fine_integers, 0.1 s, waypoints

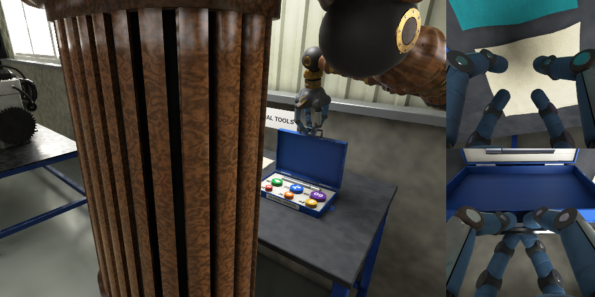R 666 87 260, 23 2 -97, 65 74 17, 9, tips 0 -21 178, 20 -2 178, 2 8 179, -9 -2 178. L 561 421 157, 0 0 -100, -58 82 0, 53, tips 0 36 179, 36 0 179, 0 -36 179, -36 0 179. Base. Camera -367 -381 579, 69 64 -36, 68 -73 1
66608,8701,26000,10457,27331,1438,911,0,-2099,17794,1953,-156,17784,186,773,17859,-930,-190,17798,56065,42082,15731,-9518,29939,-35,5262,0,3629,17895,3612,-1,17868,-23,-3593,17859,-3579,-23,17918,0,0,0

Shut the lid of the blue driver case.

64999,8576,26616,10388,27202,1556,0,0,-1324,17381,842,71,17167,-26,-702,16965,437,10,16931,56060,42028,15788,-9517,29934,-38,5223,0,3605,17885,3656,-37,17854,-30,-3573,17849,-3653,-58,17920,-5,-1,-1
